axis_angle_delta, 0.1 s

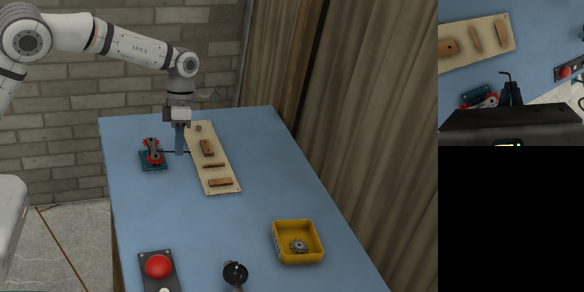R 578 136 104, 2 -35 -93, 2 -93 36, 3. Camera 529 -864 910, 12 78 -61, 99 -7 11

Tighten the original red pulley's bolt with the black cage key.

position: -2.5 0.5 0.1; rotation: -0.55 -0.12 0.83 23.5; gripper: 0.0
